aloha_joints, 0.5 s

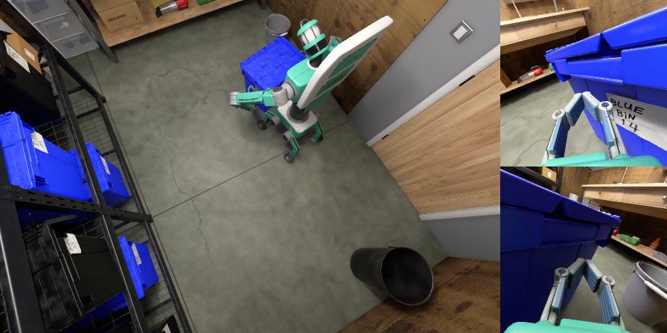R joints 56 40 30 42 85 -82 17, 527 -452 367, 71 70 -6, 70 -71 8, 0. L joints 56 32 48 85 107 -67 -35, 479 158 369, 81 -58 -6, -58 -81 -8, 0. Torso joints 17. Base. Camera -538 995 2130, 22 -20 -96, -59 -80 4
[0.978, 0.551, 0.830, 1.476, 1.863, -1.170, -0.608, 0.00, 0.975, 0.690, 0.515, 0.739, 1.480, -1.435, 0.303, 0.00, 0.017, 0.000, 0.000, 0.000]

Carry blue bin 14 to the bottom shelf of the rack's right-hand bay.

[0.979, 0.552, 0.829, 1.472, 1.861, -1.170, -0.603, 0.00, 0.988, 0.695, 0.513, 0.762, 1.477, -1.428, 0.293, 0.00, 0.017, 0.000, 0.000, 0.000]
